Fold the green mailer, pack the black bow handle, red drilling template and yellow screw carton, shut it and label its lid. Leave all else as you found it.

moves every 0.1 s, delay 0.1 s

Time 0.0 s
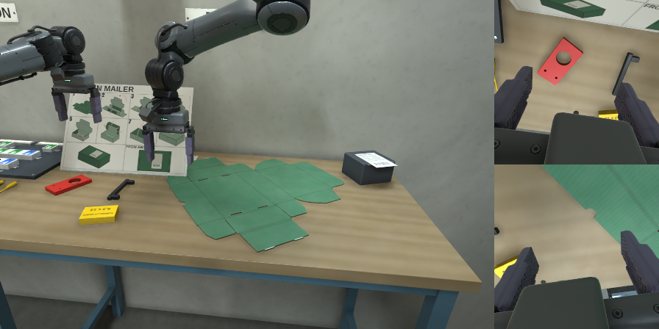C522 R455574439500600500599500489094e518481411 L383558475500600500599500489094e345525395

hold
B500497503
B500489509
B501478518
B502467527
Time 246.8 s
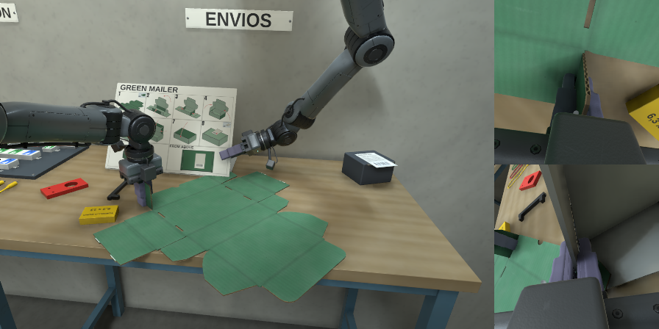C522 R484589489408538495516548586008e576498453 L436603435498600506429503429007e402525353

hold
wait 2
L492505495497498502500
hold
L492505496
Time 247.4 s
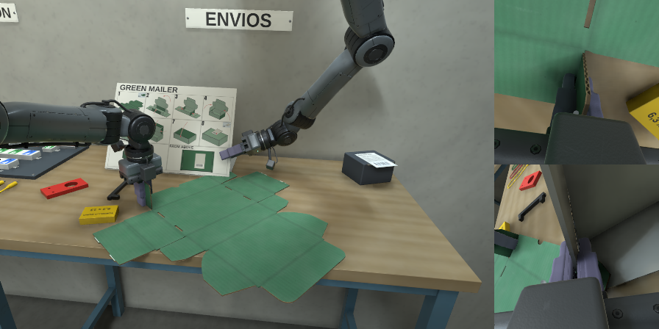C522 R484589489408538495516548586008e576498453 L436603435498600506429503430007e403525353

hold
L492505495498498502500
hold
hold
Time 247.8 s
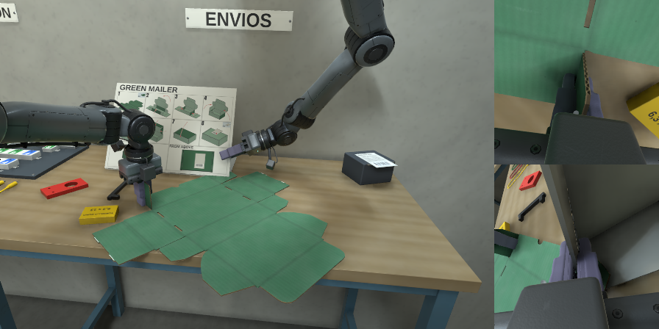C522 R484589489408538495516548586008e576498453 L436603435498600507429503430007e402525353

hold
L492505494
L491505493
L490505492
L490505492
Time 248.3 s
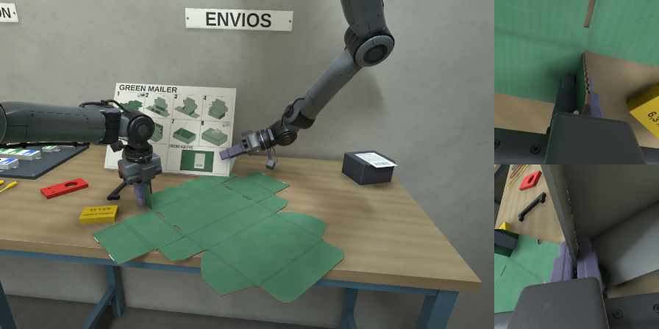C522 R484589489408538495516548586008e576498453 L436603435498600507429503430007e402525353

L490506491
L490506490
hold
L490506491
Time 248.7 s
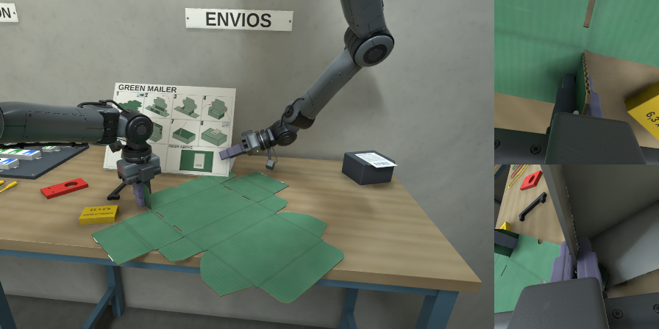C522 R484589489408538495515549586008e576498453 L435603435499600507429504430007e402525352

L490506491
hold
hold
hold
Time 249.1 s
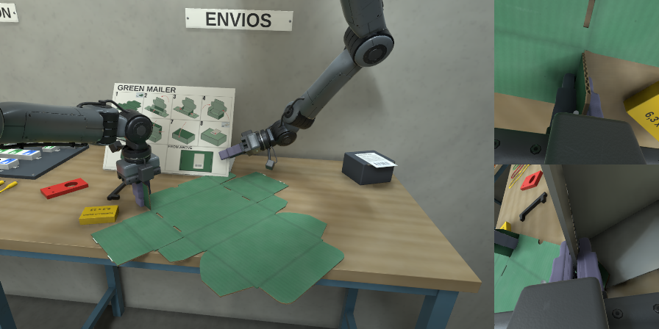C522 R484589489408538495515549586008e576498453 L435603435499600507429504430007e402525352

hold
L490506491
hold
hold
L490506492
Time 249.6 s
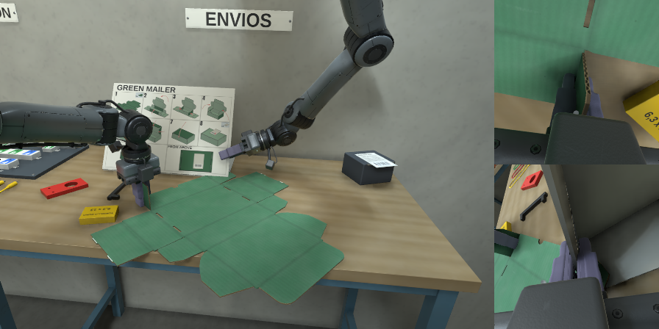C522 R484589488408538494515549586008e576498453 L435603435499600507429504430007e401525352

hold
hold
L490506491
hold
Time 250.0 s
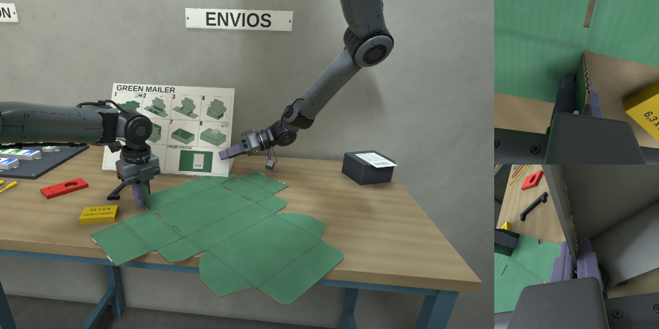C522 R484589488408538494515549586008e576498453 L435603435498600508429504430007e401525352

hold
hold
hold
L489506492
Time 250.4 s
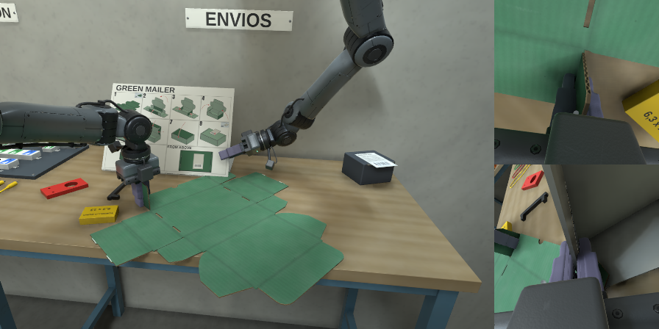C522 R484589488407538494514549586008e576498453 L435603434499600507429504430007e402525351

hold
hold
L490506491
hold
hold
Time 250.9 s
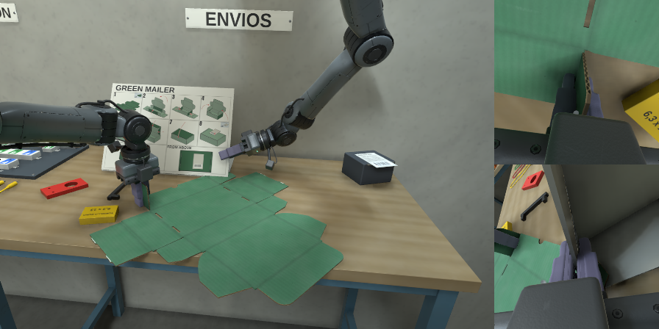C522 R484589488408538494514549586008e576498453 L435603434499600507429504430007e401525351

hold
hold
hold
hold
hold
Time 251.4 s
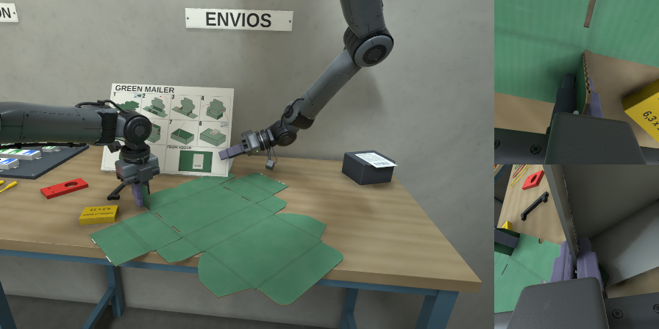C522 R484589488408538494514549586008e576498453 L435603434499600508429504430007e401525351

hold
hold
hold
R512505506 L494506492
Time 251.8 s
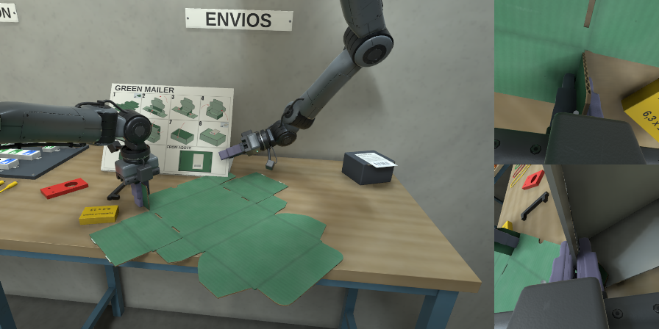C522 R484589488407537494514549586008e576498453 L435603434499600507429504430007e401525351

R516505505 L499506492
R524505504 L507506492
R532505503 L516506492
R537505502e516489497 L521506491497498502500
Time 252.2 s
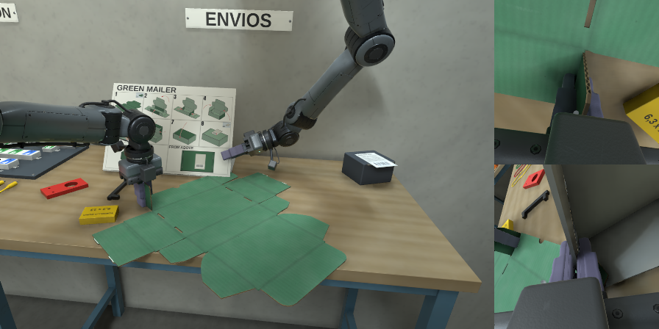C522 R487589488407537494514549586008e577497452 L438603434497600507429503430007e402525353

R539505501e516488496 L522506491497499502500
R542505500e517490493 L524506491
R544505499e517490491 L526506491498500502500
R546505499e517490491 L527506492497501502500
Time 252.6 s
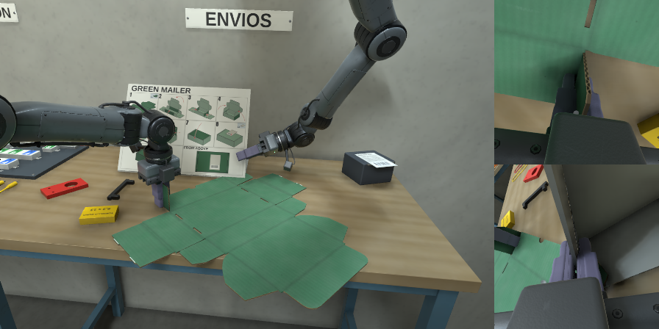C522 R500589487407537494514549586008e582494451 L450603434497600507428502431007e404526357

R547505499e516490491 L526506494497501502500
R547505498e515491491 L525506495497501502500
R545504498e513492492 L523506496498501501500
R543504498e511492493 L521506497498502501500
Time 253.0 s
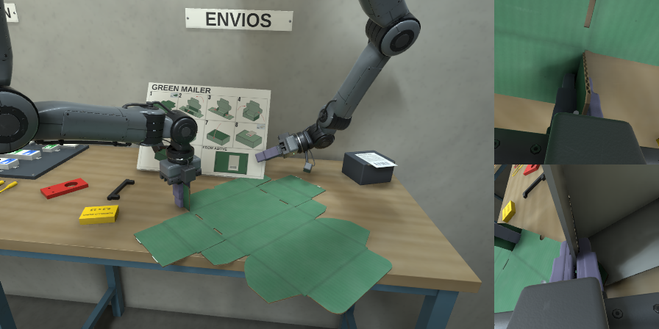C522 R515589485407537495515548586007e587491448 L463603435497600506424502435007e408526363

R540504498e509493494 L518506498497502502500
R536504498e508495494 L515506498497502502500
R532504499e507496495 L511506498497501501500
R525504499e505497496 L506506497497500501500
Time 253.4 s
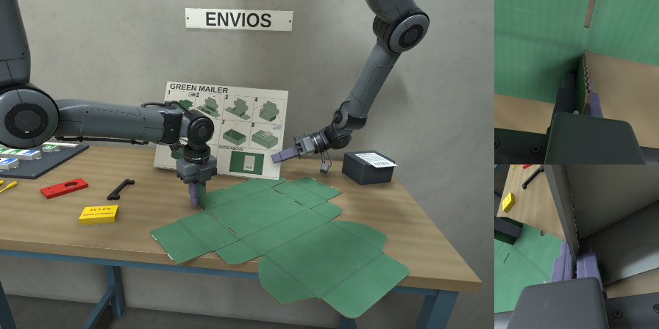C522 R527589484408538496515547587007e591489446 L472603437497600507421502439006e413526369

R520503500e503498497 L502506496498500502500
Re502498498 L499506496
hold
hold
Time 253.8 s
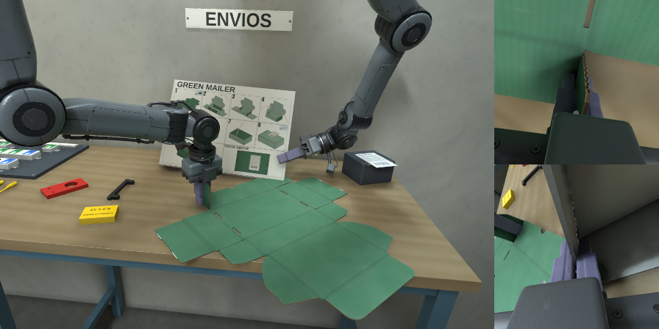C522 R531590484408538496515547587007e592488446 L475603437497600507420502440006e415526372

R510503501
hold
hold
hold
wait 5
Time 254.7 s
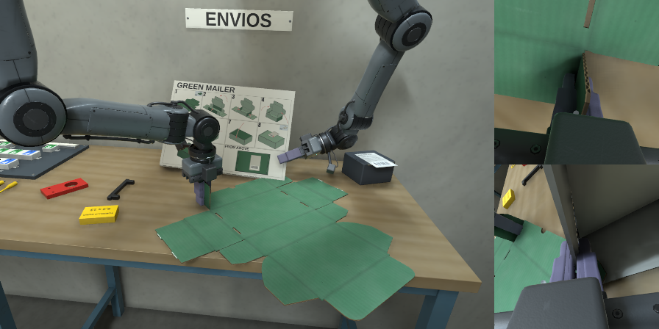C522 R531589484408538495515547587007e592488446 L475603437498600507420502441006e415526372

hold
hold
hold
hold
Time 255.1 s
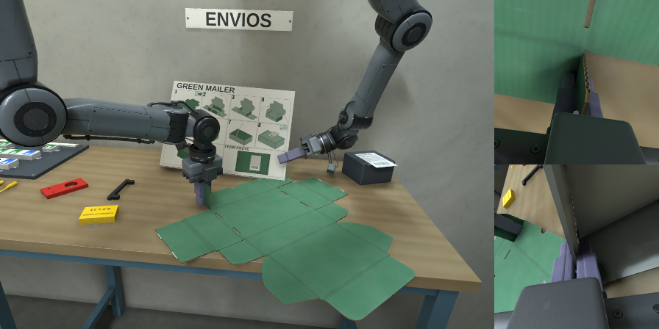C522 R531589484408538495515547587007e592488446 L475603437498600507420502441006e415526372

hold
L493506495497499502500
L492506496
L492506496497499502500
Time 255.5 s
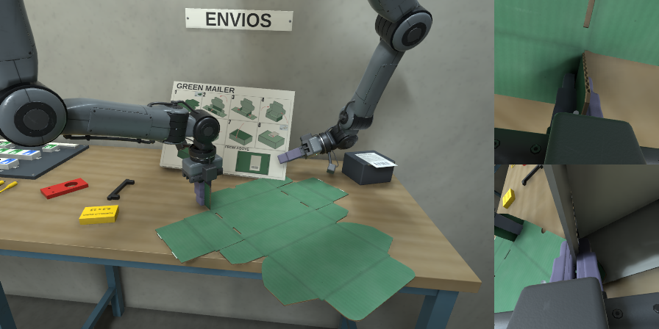C522 R531589484408539495515547587007e592488446 L475603437498600507419502441006e415526372

L491506497
L491506498
L490506498
L490506498498499502500
